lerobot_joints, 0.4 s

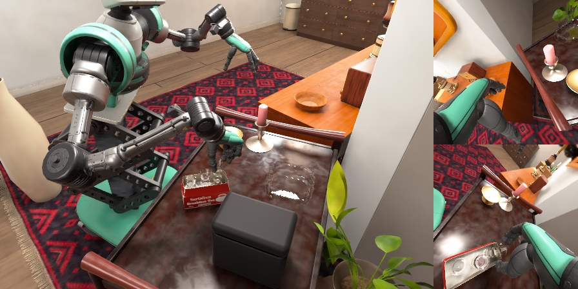R joints 6 57 24 119 84 -88 -39, 436 -350 806, -1 -9 -100, 56 83 -8, 43, tips 15 18 124, 23 76 126, 6 76 125, -10 40 66, -21 39 60. L joints 64 46 -36 130 48 -99 46, 497 138 886, -1 0 -100, -98 18 1, 96, tips 15 12 123, 21 -106 124, 4 -106 125, -13 -107 122, -28 -104 102. Torso joints 131. Camera 452 -965 1333, -4 80 -60, 100 4 0
{"right_j1.pos": 6.0, "right_j2.pos": 57.1, "right_j3.pos": 23.5, "right_j4.pos": 118.9, "right_j5.pos": 84.5, "right_j6.pos": -87.7, "right_j7.pos": -39.3, "right_grip.pos": 45, "right_thumb_x.pos": 15.2, "right_thumb_y.pos": 17.7, "right_thumb_z.pos": 124.3, "right_index_x.pos": 23.4, "right_index_y.pos": 75.8, "right_index_z.pos": 125.6, "right_middle_x.pos": 6.3, "right_middle_y.pos": 76.1, "right_middle_z.pos": 125.3, "right_ring_x.pos": -9.8, "right_ring_y.pos": 40.4, "right_ring_z.pos": 66.1, "right_little_x.pos": -21.4, "right_little_y.pos": 38.8, "right_little_z.pos": 59.5, "left_j1.pos": 63.5, "left_j2.pos": 46.0, "left_j3.pos": -36.5, "left_j4.pos": 130.5, "left_j5.pos": 48.3, "left_j6.pos": -98.9, "left_j7.pos": 46.1, "left_grip.pos": 100, "left_thumb_x.pos": 15.1, "left_thumb_y.pos": 12.0, "left_thumb_z.pos": 123.1, "left_index_x.pos": 21.1, "left_index_y.pos": -105.7, "left_index_z.pos": 124.2, "left_middle_x.pos": 4.0, "left_middle_y.pos": -106.2, "left_middle_z.pos": 125.3, "left_ring_x.pos": -12.5, "left_ring_y.pos": -106.9, "left_ring_z.pos": 121.6, "left_little_x.pos": -28.2, "left_little_y.pos": -104.4, "left_little_z.pos": 102.2, "t1.pos": 131.2}

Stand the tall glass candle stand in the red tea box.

{"right_j1.pos": 11.1, "right_j2.pos": 60.8, "right_j3.pos": 27.0, "right_j4.pos": 119.6, "right_j5.pos": 91.0, "right_j6.pos": -92.7, "right_j7.pos": -34.8, "right_grip.pos": 69, "right_thumb_x.pos": 15.1, "right_thumb_y.pos": 4.3, "right_thumb_z.pos": 124.3, "right_index_x.pos": 23.4, "right_index_y.pos": 89.4, "right_index_z.pos": 125.6, "right_middle_x.pos": 6.3, "right_middle_y.pos": 89.7, "right_middle_z.pos": 125.3, "right_ring_x.pos": -9.8, "right_ring_y.pos": 40.4, "right_ring_z.pos": 66.1, "right_little_x.pos": -21.2, "right_little_y.pos": 38.8, "right_little_z.pos": 59.6, "left_j1.pos": 63.5, "left_j2.pos": 46.0, "left_j3.pos": -36.5, "left_j4.pos": 130.5, "left_j5.pos": 48.3, "left_j6.pos": -98.9, "left_j7.pos": 46.1, "left_grip.pos": 100, "left_thumb_x.pos": 15.1, "left_thumb_y.pos": 12.0, "left_thumb_z.pos": 123.1, "left_index_x.pos": 21.1, "left_index_y.pos": -105.7, "left_index_z.pos": 124.2, "left_middle_x.pos": 4.0, "left_middle_y.pos": -106.2, "left_middle_z.pos": 125.3, "left_ring_x.pos": -12.5, "left_ring_y.pos": -106.9, "left_ring_z.pos": 121.6, "left_little_x.pos": -28.2, "left_little_y.pos": -104.4, "left_little_z.pos": 102.2, "t1.pos": 131.3}
